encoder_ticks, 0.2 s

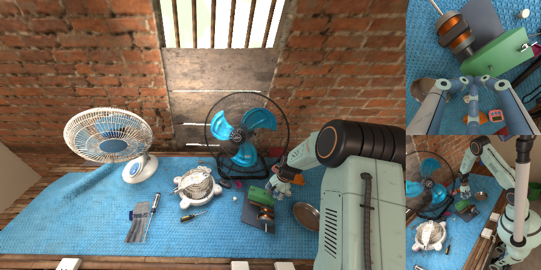R joints 20 40 103 4 31 -28, 458 -172 859, 0 0 -100, 100 8 0, 0, tips 0 -8 145, 5 5 143, -6 4 143. Torso joints 302. Base. Camera 57 211 1569, 80 1 -60, 1 -100 0
2275,2502,3224,2095,2406,1730,0,0,-8,145,5,5,143,-6,4,143,302,0,0,2048

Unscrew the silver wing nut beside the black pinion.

2274,2501,3227,2092,2403,1412,0,0,0,140,-4,-3,137,4,-2,137,302,0,0,2048
